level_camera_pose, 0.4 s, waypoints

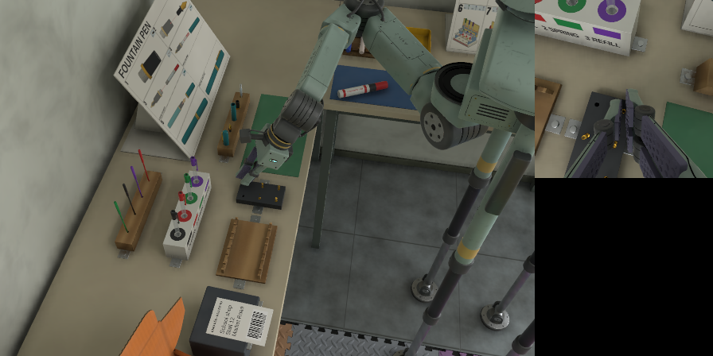R -52 1042 840, -50 87 -3, -6 0 100, 4. Camera 1865, 0 78 63, 100 0 0
R487760460450587497494500600004

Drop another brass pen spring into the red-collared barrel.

R487759460450586497494500600000
